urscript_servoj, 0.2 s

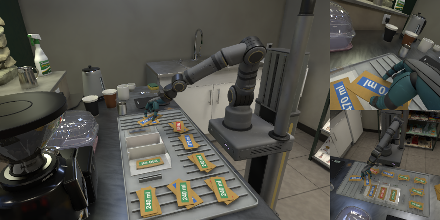R joints 99 -27 92 123 16 17 61, 510 -33 93, 38 22 -90, 46 -89 -2, 28, tips 13 12 105, 13 67 105, 5 38 53. Torso joints 497. Base. Camera 633 835 509, -20 -89 -40, -97 24 -3
servoj([1.7362, -0.4739, 1.6129, 2.1520, 0.2715, 0.3039, 1.0662])
rq_move(167)
set_thumb([0.013, 0.012, 0.105])
set_index([0.013, 0.067, 0.105])
set_middle([0.005, 0.038, 0.053])
set_torso([0.497])
set_base([0.000, 0.000, 0.0000])

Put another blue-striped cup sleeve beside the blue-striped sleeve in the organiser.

servoj([1.8227, -0.8466, 1.6945, 1.8975, 0.3996, 0.6186, 1.4108])
rq_move(215)
set_thumb([0.013, 0.021, 0.104])
set_index([0.014, 0.059, 0.105])
set_base([0.000, 0.000, -0.0003])
